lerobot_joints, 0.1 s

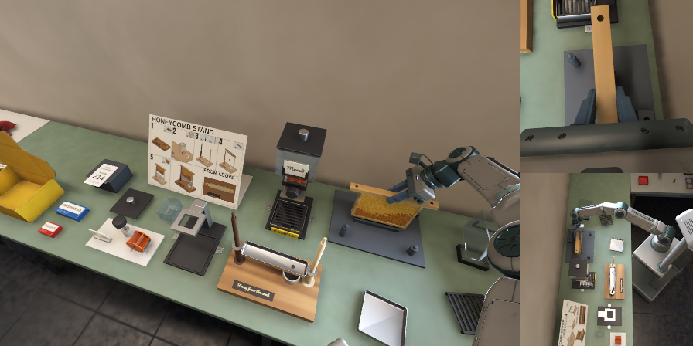R joints -20 67 24 49 10 72 75, 589 428 975, -35 39 -85, 74 67 0, 26. Torso joints 605. Base. Head 60 47. Camera -35 220 1617, 35 59 -73, 86 -51 0
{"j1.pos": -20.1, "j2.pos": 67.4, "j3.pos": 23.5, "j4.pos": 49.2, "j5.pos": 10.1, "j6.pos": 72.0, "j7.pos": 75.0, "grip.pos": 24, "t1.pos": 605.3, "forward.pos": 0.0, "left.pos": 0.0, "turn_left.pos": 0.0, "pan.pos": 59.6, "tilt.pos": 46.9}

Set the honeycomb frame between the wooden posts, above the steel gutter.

{"j1.pos": -17.2, "j2.pos": 60.0, "j3.pos": 26.8, "j4.pos": 59.6, "j5.pos": 9.1, "j6.pos": 69.1, "j7.pos": 76.7, "grip.pos": 0, "t1.pos": 606.0, "forward.pos": -0.1, "left.pos": 0.0, "turn_left.pos": 0.0, "pan.pos": 59.5, "tilt.pos": 46.9}
